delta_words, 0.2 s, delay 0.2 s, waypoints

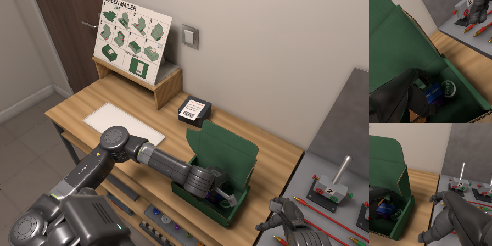R 252 744 325, -39 87 31, 67 4 74, 85, tips 15 -4 124, 24 96 125, 6 97 125, -10 40 66, -21 39 60. L 117 824 447, 0 100 1, -60 1 -80, 52, tips 15 -13 124, 24 -80 125, 6 -80 125, -10 -40 64, -22 -39 57. Base. Camera 1686, 0 73 69, 100 0 0

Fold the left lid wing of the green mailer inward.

R right 0 cw 1t500500500i500500500m500500500r500500500l501500500 L left 4 up 29 away 2 open 1t500500500i500500500m500500500r500500502l501500502 B500500500
